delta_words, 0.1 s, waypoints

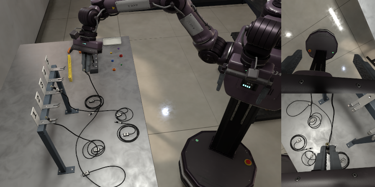R -233 597 732, -15 90 -42, -94 0 33, 7. L 301 497 486, 0 100 0, -87 0 49, 110. Camera 909, -1 72 70, 100 1 0

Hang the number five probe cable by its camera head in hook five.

R left 9 up 6 away 2 tipnear 4 cw 3 tipleft 2 close 6 L right 0 tipaway 0
